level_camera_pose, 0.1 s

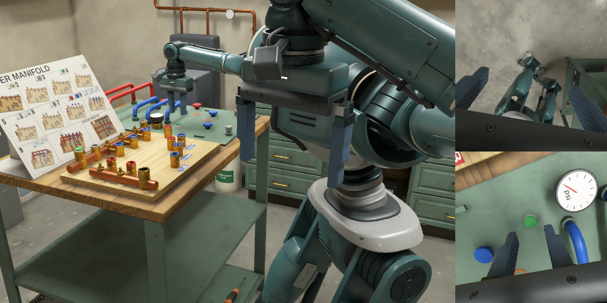R -179 466 1495, 0 100 -1, -87 1 49, 36. L 71 213 478, 0 100 -1, -78 0 62, 110. Base. Camera 1399, 0 39 92, 100 0 0
R455616624500600499413501549036 L518553369500600499422500562110 B500500500

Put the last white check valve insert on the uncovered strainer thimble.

R455620624500600499413500549036
